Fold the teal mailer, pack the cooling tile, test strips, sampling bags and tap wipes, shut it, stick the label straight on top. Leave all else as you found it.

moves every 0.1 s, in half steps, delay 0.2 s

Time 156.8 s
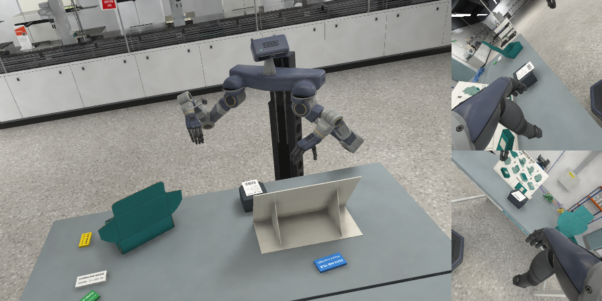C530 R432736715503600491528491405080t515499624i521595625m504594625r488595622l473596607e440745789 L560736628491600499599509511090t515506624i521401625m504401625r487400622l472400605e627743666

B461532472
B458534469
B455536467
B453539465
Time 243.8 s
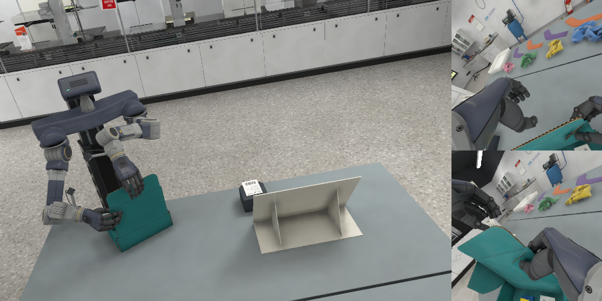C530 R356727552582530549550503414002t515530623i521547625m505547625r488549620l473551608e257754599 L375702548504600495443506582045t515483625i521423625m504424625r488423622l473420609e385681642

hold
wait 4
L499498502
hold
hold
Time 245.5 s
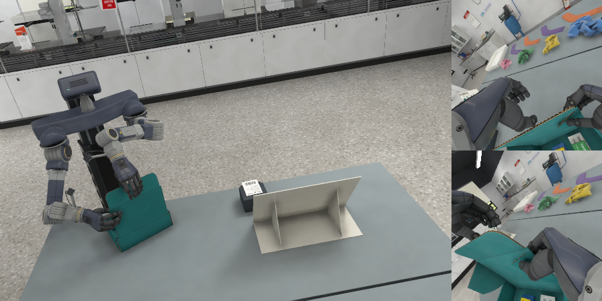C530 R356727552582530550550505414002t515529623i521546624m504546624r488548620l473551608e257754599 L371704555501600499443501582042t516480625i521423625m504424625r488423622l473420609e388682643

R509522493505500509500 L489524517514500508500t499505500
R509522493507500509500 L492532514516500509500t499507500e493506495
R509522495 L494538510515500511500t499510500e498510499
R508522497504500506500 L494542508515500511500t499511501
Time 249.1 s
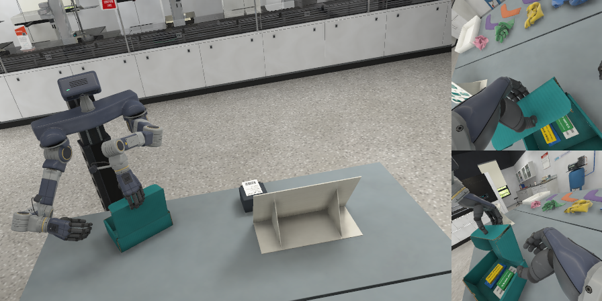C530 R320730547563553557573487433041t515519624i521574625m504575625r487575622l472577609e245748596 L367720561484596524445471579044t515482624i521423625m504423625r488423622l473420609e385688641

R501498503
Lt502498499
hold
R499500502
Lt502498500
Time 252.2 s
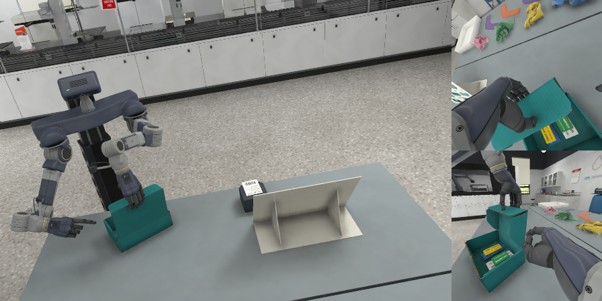C530 R315740554548575546587468461000t532578594i529610621m506540564r490537559l478537554e242751600 L367720561484596524445471579045t515483624i521423625m504423625r488423622l473420609e385688641

R490524530459474505500
R491524531460474503500
R491522533460472503500
R491520533460474503500
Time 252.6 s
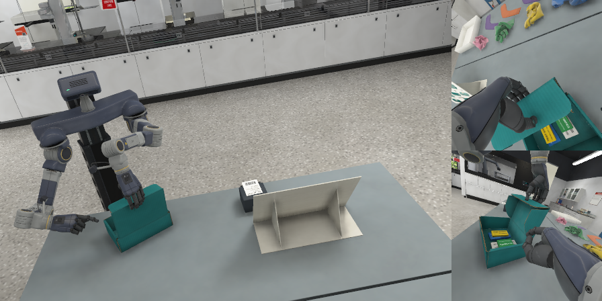C530 R312747560538588529593463490000t532578594i529610621m506540564r490537559l478537554e241754604 L367720561484596524445471579045t515483624i521423625m504423625r488423622l473420609e385688641

R501528535467478501500
R517540537478484502500
R521540528487490501500
R512532514 Lt502498500
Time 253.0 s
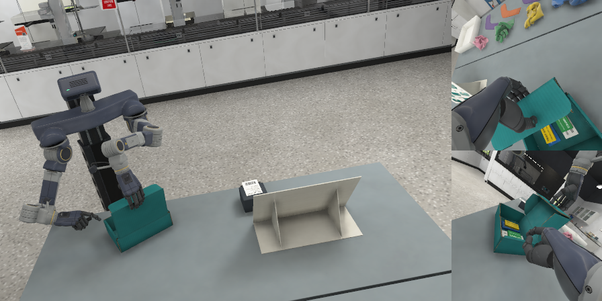C530 R311754566533594510592466517000t532578594i529610621m506540564r490537559l478537554e242759610 L367720561484596524445471579045t515483624i521423625m504423625r488423622l473420609e385688641

R504528506 L498502506496500498500
R503532503 L491502516493500495500
R501526503 L482506527487500490500
L476508536480498485500t501498500
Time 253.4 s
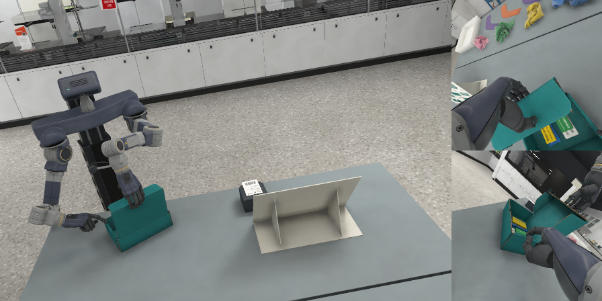C530 R313762569532594507592467522000t532578594i529610621m506540564r490537559l478537554e244762614 L367720561484596522445473579045t515483624i521423625m504423625r488423622l473420609e387689642

R503508503i500495503 L472512542476498484500e541512526
L469520548475500483500
L466526551472500480500
Ri500493503 L465530553470500479500
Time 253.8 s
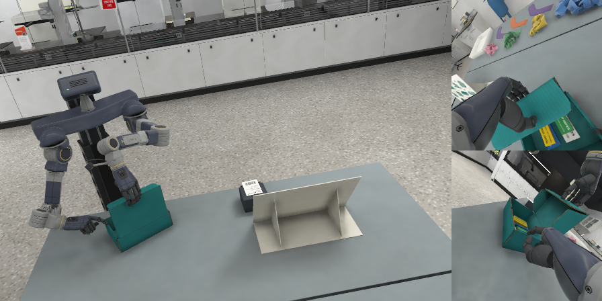C530 R313763569534594508591465521000t532578594i529614619m506540564r490537559l478537554e244762615 L361722569495600507443492581044t515482624i521423625m504423625r488423622l473420609e397692647

L466536551470502479500t502499500
Ri500493503 L470540546470500479500t502500501
Ri500492503 L477534534478500484500e502506501
Re494496498 L489518515490500494500
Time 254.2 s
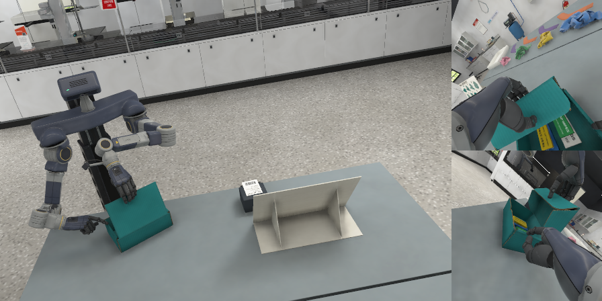C530 R313763569534594508591465521000t532578594i529614620m506540564r490537559l478537554e244762615 L354728579512598484444520580044t515482624i521423625m504423625r488423622l473420609e400696650

Ri500492503 Lt501500500
Ri500491503
Ri500490503
Ri500490504 L497512507495500496500
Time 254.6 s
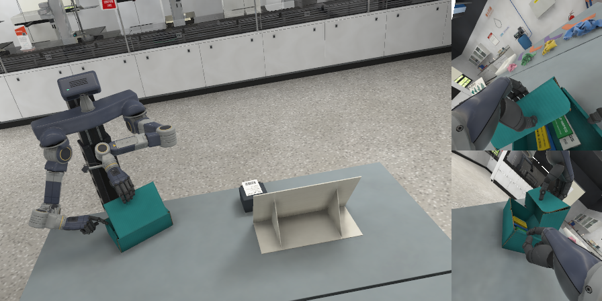C530 R313763569535594508591465521000t532578594i529613620m506540564r490537559l478537554e243762615 L352730582516596476445529578045t515483625i521423625m504423625r488423622l473420609e400695650

Ri499489504 L490526520485500489500
L482540527476500484500
L479550530474500480500
Ri500488504 L481552529472500480500t501500499
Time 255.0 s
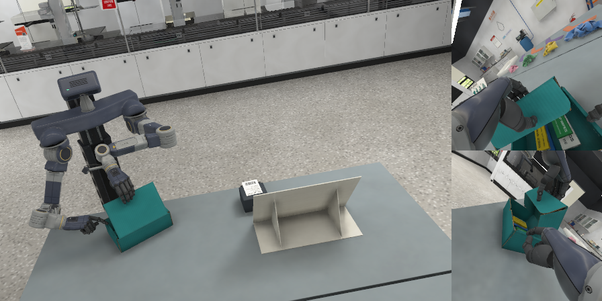C530 R313763569535593508591464521000t532578594i529612621m506540564r490537559l478537554e243762615 L351734584521593469447537576045t515483625i521423625m504423625r488423622l473420609e398697648

Ri500488504 L484554524474500480500
L487554521475500481500
Ri499487504 L490552518475500483500e465528479
L493538512488500493500t500498500
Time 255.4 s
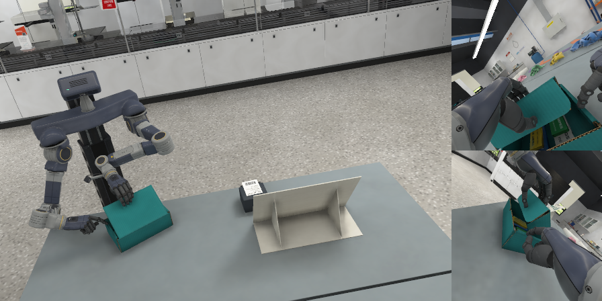C530 R313763569535593508591464521000t532578594i529612621m506540564r490537559l478537554e243762615 L347744589534581452454559566047t515484624i521423625m504423625r488423622l473420609e392704644

Ri499486504 L496516505513500510500
L498506504530500521500i500501500r500502500l500502500
L500502504539500527500t501490500i500504500m500502500r500505500l500506500
L501502503540500528500e530498521
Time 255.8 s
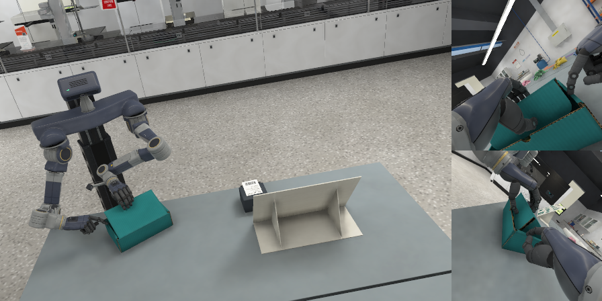C530 R313763569535593508591464521000t532578594i529611621m506540564r490537559l478537554e243762615 L346750592534580451454560566049t515486624i521422625m504422625r488423622l473420609e392707644

Ri500487504 L499504502539500527500t500493500i500504500m500503500
L498506504537500526500t500495499i500504499m500504499r500503500l500502500
Ri499486504 L498506504535500525500e518506514
L498506504531500524500t499506500i500497500m500499500r500495500l500494500
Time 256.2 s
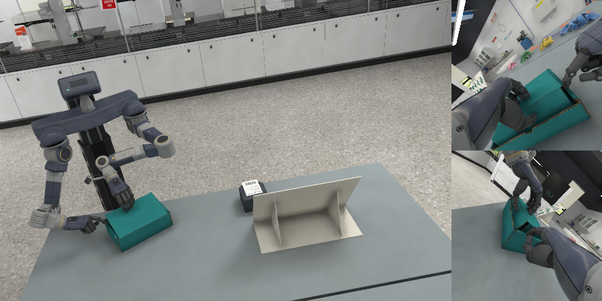C530 R313763569535593508591464521000t532578594i529611621m506540564r490537559l478537554e243762615 L345751593516596478445527579039t516478624i521425626m504423625r488428622l473426609e397708648

R501510503 L498508504526500522500
L498512506520500515500i500496501
L498514506512500507500r500498500
L498516506
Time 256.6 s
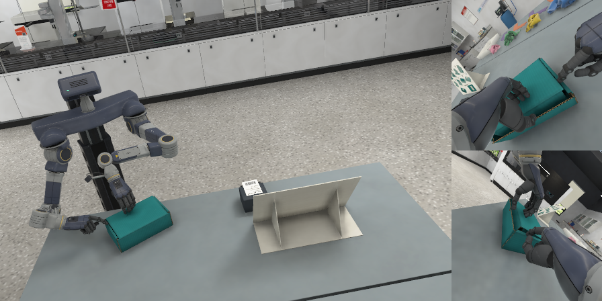C530 R313763569535593508591464521000t532578594i529610621m506540564r490537559l478537554e243762615 L344753594499600500442499582044t515482624i521423625m504423625r488424622l473421609e399710650

L501516503
L501512503i499502499m500501500
L501510503502500501500
Ri499486505 L501498503i500502499
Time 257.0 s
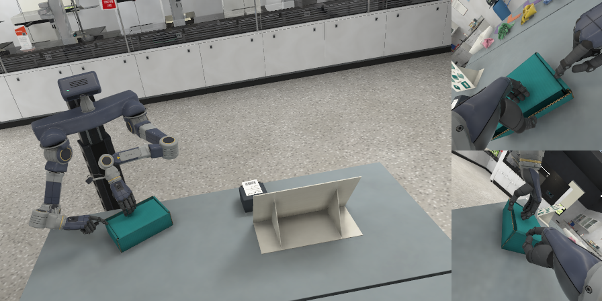C530 R313763569535593508591464521000t532578594i529610621m506540564r490537559l478537554e243762615 L343756595498600503443496582046t515483624i521421626m504422625r488423622l473421609e399711650

L501476503i500503500e503484499
L501454503e502474496
Ri499486504 L499448502e499470493
Ri499485504 L499460502i500500501
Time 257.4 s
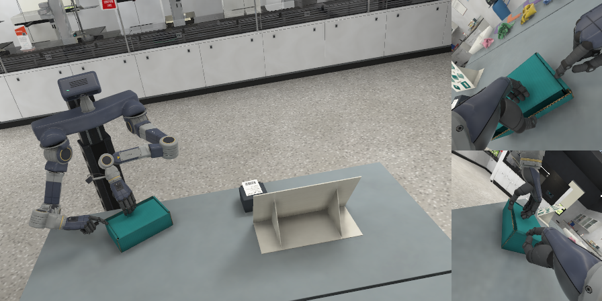C530 R313762569535593508591464521000t532578594i529610622m506540564r490537559l478537554e243762615 L343752595497600504443495582045t515483624i521423625m504423625r488423622l473421609e399708650

L500480500
Ri499487504
Ri499486504
hold
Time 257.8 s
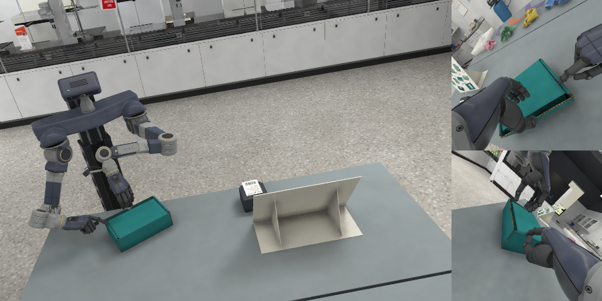C530 R313762569535593508591464521000t532578594i529610622m506540564r490537559l478537554e243762614 L343746595497600504443495582045t515483624i521424626m504423625r488423622l473421609e399705649

hold
Ri499487503 L502500501
hold
Ri499486503 L502500501
L500500500
hold
Ri498485504
Ri498486504 L506500507498502499500t500496500i500505499m500504500r500504500l500503500
R501500503 L531494535491504496500m500505500r500505500l500504500
R499484502i499486505 L557488565482508492500t500496500l500504500
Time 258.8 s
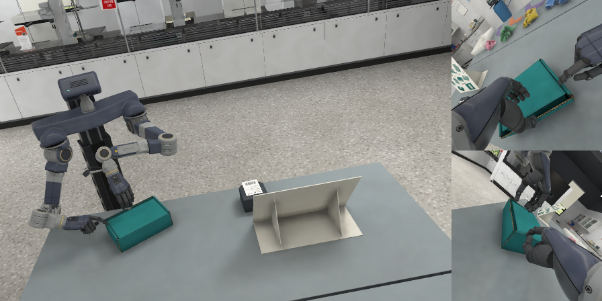C530 R313763569535593508591464521000t532578594i529610621m506540564r490537559l478537554e243762614 L343746595497600504443495582044t515483624i521424626m504424625r488423622l473421609e399706650

R499462497 L572486578478508491500t500497500i500502500m500501500l500503500e575498585
R499446493498500506500i499492502 L575488575478508491500t501485497i500508499m500503499e576496603
R504450474497494507500i501506499 L579492561480508492500t500497500i500501500m500501500e568502617
R515464454496486509500i501510498 L585496551482508492500t501487497i500506499m500505499e560508638
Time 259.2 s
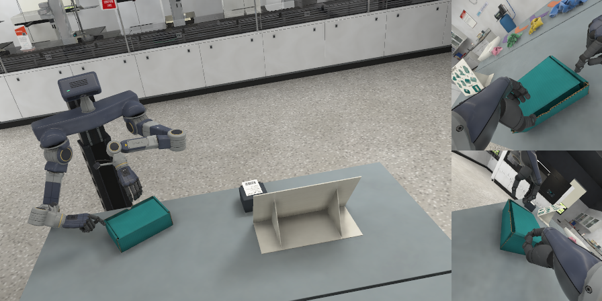C530 R313757568533594508592467521000t532578594i528596626m506540564r490537559l478537554e242759609 L357743607503599490447510584034t515478624i521429625m504428625r488428622l472426609e415706668

R524474443496482509500i501510497 L592502540482508492500t500507502i500496501m500499501e546512656
R525478439496482509500i500506497 L596504536482508492500e528514672
R525480439496482509500i500505498 L596504534482508492500e504518677
R526482444496484509500 L597504532480508492500m500499500e482514679
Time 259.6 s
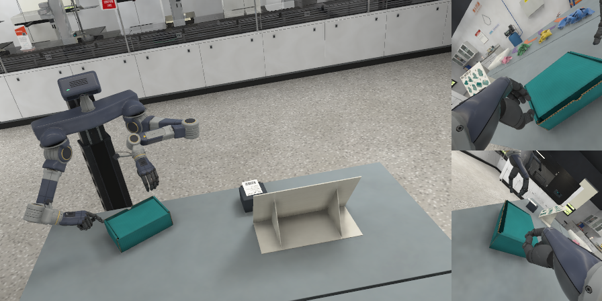C530 R317750557525596509591473532000t532578594i528606623m506540564r490537559l478537554e245745593 L376743617508596475454526585025t516472623i521432625m504430625r488428622l472426609e426708702

R516490468495490507500 L600506531480508492500e461506666
R504496491 L600506531480506492500e448506645
L598504530480506492500
L598504530482508492500
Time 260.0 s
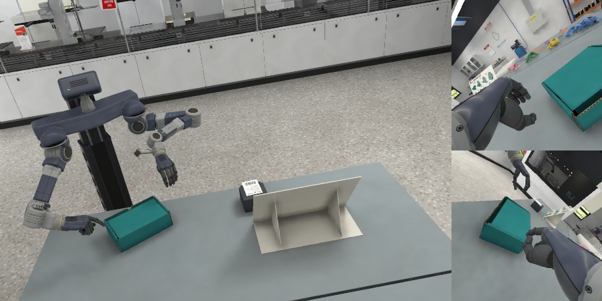C530 R321747547519598509589480542000t532578594i528610622m506540564r490537559l478537554e250735585 L399744623512591460462541583034t515478625i521429625m504429625r488428622l472426609e419710738

L599504528482508492500
L599504528479508493500
L598506530479508493500
L596506529480508492500
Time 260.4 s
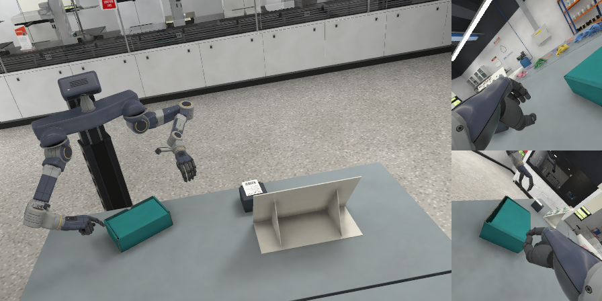C530 R321747547519598508589480541000t532578594i528610622m506540564r490537559l478537554e250735585 L421745628515583447469555578034t515478625i521429625m504429625r488428622l472426609e408708755

L596504529480508492500
L596504529480506492500
L595506527480506492500
L596510525482508492500
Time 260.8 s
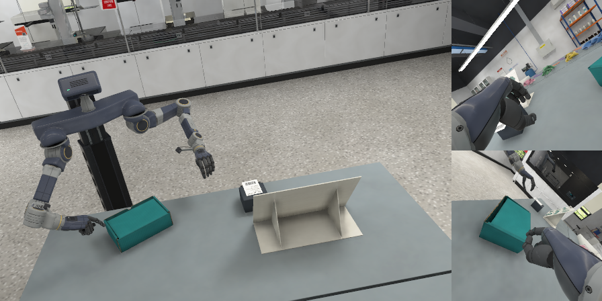C530 R321747547519598508589480541000t532578594i528610622m506540564r490537559l478537554e250735585 L444746634516573434477568570034t515478625i521429625m504429625r488428622l472426609e407707757

L597516523483508493500
L596522520485506494500
L595528516487504495500
L592532512489502495500
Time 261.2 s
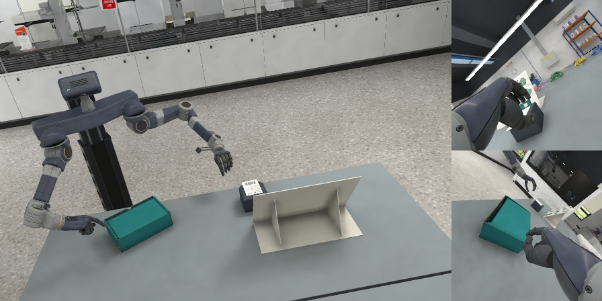C530 R321747547519598508589480541000t532578594i528610622m506540564r490537559l478537554e250735585 L466749639515563424485578561034t515478625i521429625m504429625r488428622l472426609e412712749

L578538504491502496500
L565542499493502497500
L540530497494500498500
L515512500
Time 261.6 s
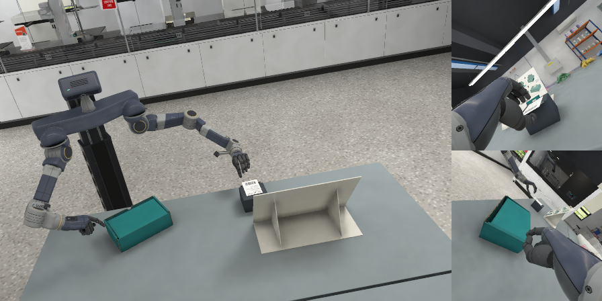C530 R321747547519598508589480541000t532578594i528610622m506540564r490537559l478537554e250735585 L485757640514556418489583555034t515478625i521429625m504429625r488428622l472426609e419721731

L503500503501498498500
hold
hold
L497498501
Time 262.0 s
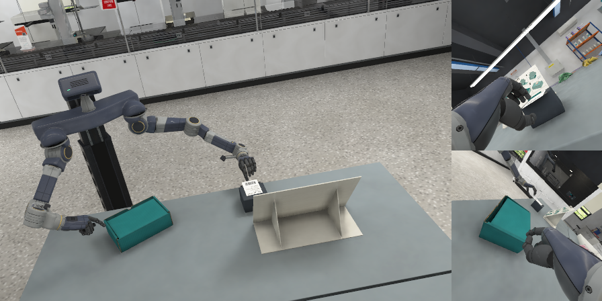C530 R321747547519598508589480541000t532578594i528610622m506540564r490537559l478537554e250735585 L489760640515554417490584553034t515478625i521429625m504429625r488428622l472426609e419723727

hold
R497500501
R496500500
hold
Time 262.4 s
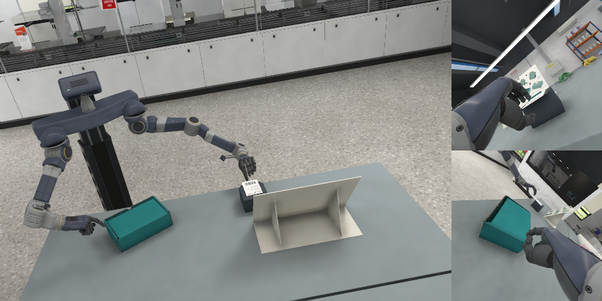C530 R321747547519598508589480541000t532578594i528610622m506540564r490537559l478537554e250735585 L488760640515554418490584554034t515478625i521429625m504429625r488428622l472426609e419723728

hold
L505500472t500497500i500502500m500502500r500502500l500501500
L513502447t500494500i500505500m500505500r500505500l500505500
L510502450t500494500i500505500m500505500r500505500
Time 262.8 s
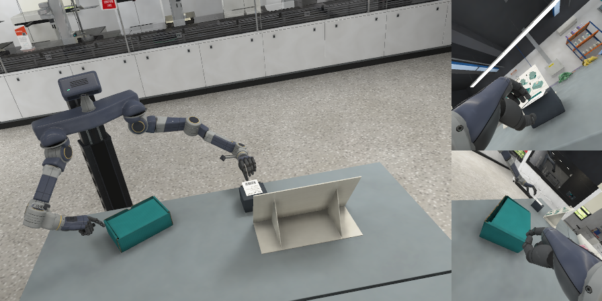C530 R320747547519598508589480541000t532578594i528610622m506540564r490537559l478537554e250735585 L489760638515554417490584553033t515477625i521429625m504429625r488428622l472426609e420723725

L505500467t500494500i500505500m500505500r500505500l500505500
Lt500495500i500506500m500505500r500505500l500505500
L498496499t500495500i500506500m500505500r500505500l500505500
Lt500495500i500506500m500505500r500505500l500506500
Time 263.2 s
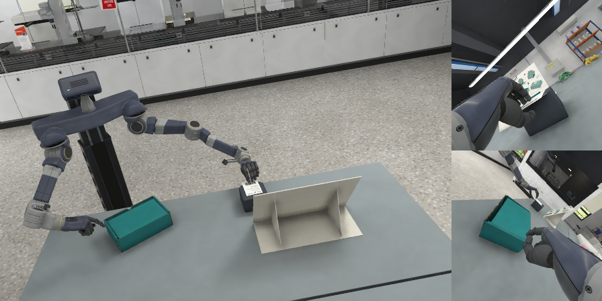C530 R321747547519598508589480541000t532578594i528610622m506540564r490537559l478537554e250735585 L491760630515555418490584554019t515470625i521436626m504436625r488435622l472433609e421724717

Lt499495500i500506500m500505500r500505500l500506500
Lt499495500i500506500m500505500r500505500l500506500
Lt500495500i500501500m500505500r500505500l500506500
Lt500495500m500506500r500505500l500506500
